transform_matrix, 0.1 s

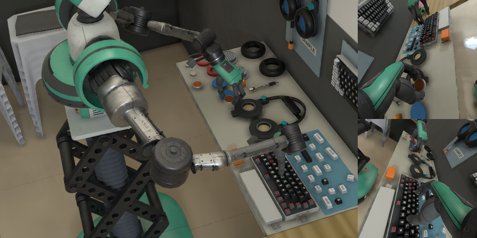R 446 -375 83, -1 1 -100, 34 94 1, 64, tips 15 7 125, 24 86 126, 7 86 126, -10 40 66, -22 39 59. L 421 -23 62, 0 0 -100, -58 82 1, 34, tips 15 -21 124, 23 -70 125, 6 -70 125, -10 -41 58, -21 -41 53. Base. Camera -58 -1369 1249, 16 73 -66, 95 -29 -9
right matrix: -0.942 0.336 -0.006 0.446 0.336 0.942 0.013 -0.375 0.010 0.010 -1.000 0.083; gripper: 0.064; thumb: 0.015 0.007 0.125; index: 0.024 0.086 0.126; middle: 0.007 0.086 0.126; ring: -0.010 0.040 0.066; little: -0.022 0.039 0.059
left matrix: -0.815 -0.579 -0.004 0.421 -0.579 0.815 0.004 -0.023 0.001 0.006 -1.000 0.062; gripper: 0.034; thumb: 0.015 -0.021 0.124; index: 0.023 -0.070 0.125; middle: 0.006 -0.070 0.125; ring: -0.010 -0.041 0.058; little: -0.021 -0.041 0.053
base: 0.000 0.000 0.000

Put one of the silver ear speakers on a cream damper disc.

right matrix: -0.942 0.336 -0.006 0.446 0.336 0.942 0.014 -0.375 0.010 0.011 -1.000 0.083; little: -0.021 0.039 0.059
left matrix: -0.815 -0.580 0.004 0.448 -0.580 0.815 0.000 -0.078 -0.003 -0.002 -1.000 0.062; gripper: 0.019; thumb: 0.016 -0.030 0.123; index: 0.024 -0.068 0.125; middle: 0.006 -0.066 0.124; ring: -0.010 -0.042 0.058
